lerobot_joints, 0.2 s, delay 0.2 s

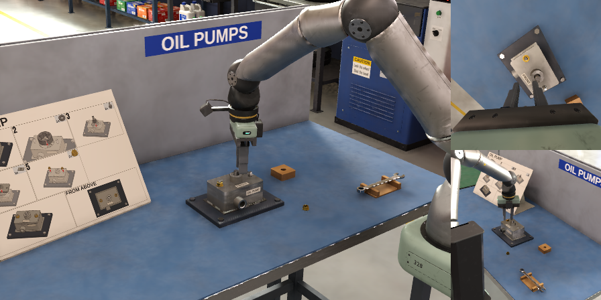R joints 30 35 -44 103 29 54 122, 277 -451 121, 0 0 -100, -47 -88 0, 27. Torso joints 529. Base. Camera 1093 606 734, -54 -74 -39, -81 58 1
{"j1.pos": 29.7, "j2.pos": 34.6, "j3.pos": -43.7, "j4.pos": 102.7, "j5.pos": 29.1, "j6.pos": 54.3, "j7.pos": 122.3, "grip.pos": 24, "t1.pos": 528.7, "forward.pos": 0.0, "left.pos": 0.0, "turn_left.pos": 0.0}

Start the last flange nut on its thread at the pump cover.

{"j1.pos": 37.0, "j2.pos": 23.6, "j3.pos": -35.8, "j4.pos": 115.2, "j5.pos": 19.0, "j6.pos": 46.8, "j7.pos": 77.8, "grip.pos": 24, "t1.pos": 528.7, "forward.pos": -0.1, "left.pos": 0.0, "turn_left.pos": 0.0}
